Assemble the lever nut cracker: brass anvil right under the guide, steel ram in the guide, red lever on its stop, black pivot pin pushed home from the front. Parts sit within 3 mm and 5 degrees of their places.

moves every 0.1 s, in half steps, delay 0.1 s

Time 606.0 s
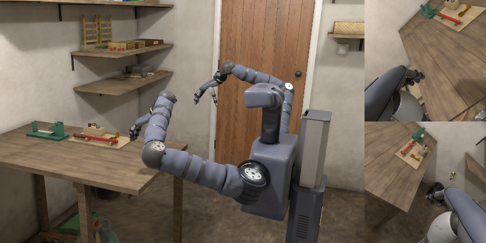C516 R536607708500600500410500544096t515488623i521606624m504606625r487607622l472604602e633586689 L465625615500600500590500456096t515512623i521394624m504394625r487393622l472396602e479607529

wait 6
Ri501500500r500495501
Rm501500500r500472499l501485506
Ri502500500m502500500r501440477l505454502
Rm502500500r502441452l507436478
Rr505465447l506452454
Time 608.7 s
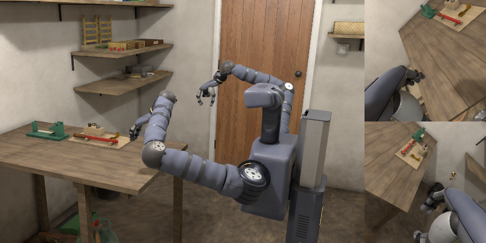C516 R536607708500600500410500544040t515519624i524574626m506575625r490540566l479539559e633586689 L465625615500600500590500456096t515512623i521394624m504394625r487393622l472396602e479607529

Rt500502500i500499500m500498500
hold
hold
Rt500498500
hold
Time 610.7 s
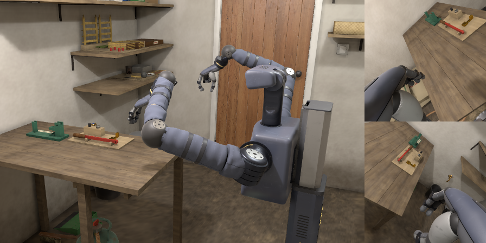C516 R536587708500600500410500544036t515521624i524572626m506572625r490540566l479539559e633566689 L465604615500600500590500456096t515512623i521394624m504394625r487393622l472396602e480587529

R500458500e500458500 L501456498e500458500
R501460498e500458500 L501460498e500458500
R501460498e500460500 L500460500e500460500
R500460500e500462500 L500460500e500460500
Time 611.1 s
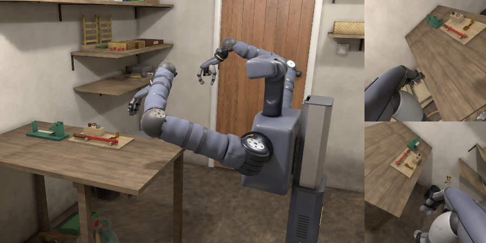C516 R536578708500600500410500544036t515521624i524572626m506572625r490540566l479539559e633557689 L465595615500600500590500456096t515512623i521394624m504394625r487393622l472396602e480578529

R500462500e500462500 L500462500e500462500
R500462500e500462500 L500464500e500462500
R500462500e500462500 L500462500e500462500
R500460500e500460500 L500458500e500462500
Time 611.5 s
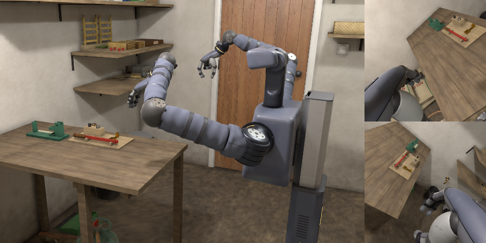C516 R536569708500600500410500544036t515521624i524572626m506572625r490540566l479539559e633549689 L465586615500600500590500456096t515512623i521394624m504394625r487393622l472396602e480569529

R500460500e500460500 L500460500e500462500
R500462500e502462501 L500464500e500462500
R500462500e500462500 L501462498e500462500
R501462498e500462500 L501462498e500462500
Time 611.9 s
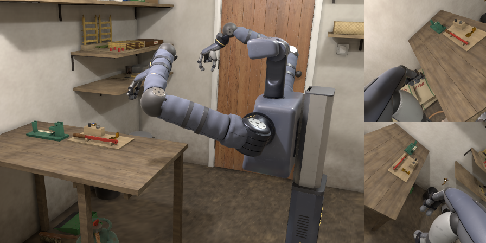C516 R536560708500600500410500544036t515521624i524572626m506572625r490540566l479539559e633540689 L465578615500600500590500456096t515512623i521394624m504394625r487393622l472396602e480560529

R501462498e500462500 L500462500e500462500
R500462500e500462500 L500462500e500462500
R500462500e500462500 L500462500e500462500
R500462500e500462500 L500462500e500460500
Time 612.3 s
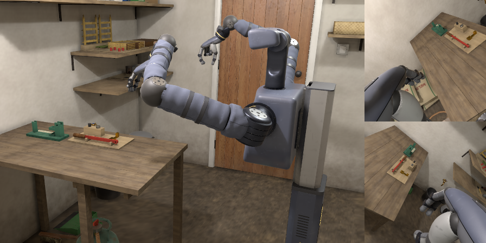C516 R536552708500600500410500544036t515521624i524572626m506572625r490540566l479539559e633531689 L465569615500600500590500456096t515512623i521394624m504394625r487393622l472396602e480552529

R500462500e500462500 L500462500e500460500
R500460500e500462500 L501460498e500462500
R500462500e500462500 L501462498e500464500
R501464498e500462500 L500464500e500464500
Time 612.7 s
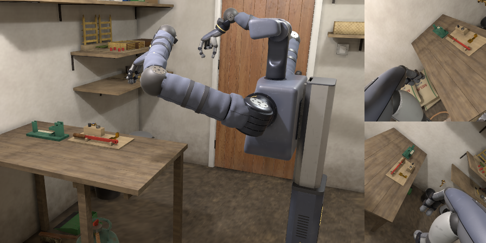C516 R536543708500600500410500544036t515521624i524572626m506572625r490540566l479539559e633523689 L465560615500600500590500456096t515512623i521394624m504394625r487393622l472396602e480543529

R501466498e502464501 L500466500e498464499
R500472500e503468504 L500472500e497466496
R500482500e503478504 L500482500e499476497
R500492500 L500492500
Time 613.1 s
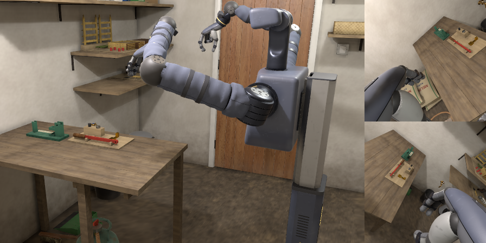C516 R536536708500600500410500544036t515521624i524572626m506572625r490540566l479539559e633515689 L465553615500600500590500456096t515512623i521394624m504394625r487393622l472396602e480535529

R500496500
hold
hold
hold
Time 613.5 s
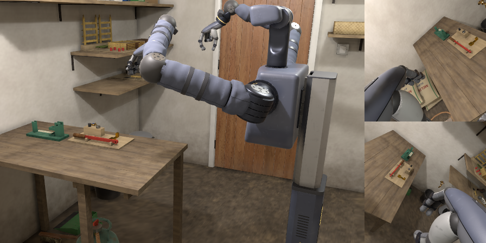C516 R536535708500600500410500544036t515521624i524572626m506572625r490540566l479539559e633514689 L465552615500600500590500456096t515512623i521394624m504394625r487393622l472396602e479534529

hold
B500500501
B500500505
B500500512
B500500520
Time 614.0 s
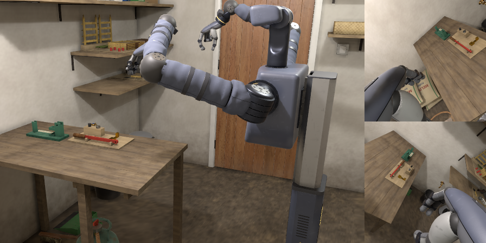C516 R535535708500600500410500543037t515521624i524572626m506572625r490540566l479539559e633514689 L465552614500600500590500457096t515512623i521394624m504394625r487393622l472396602e480534528

B500500527
R497498496 L497498496 B500500533
B500500539
R498500499 L499500497 B500500545
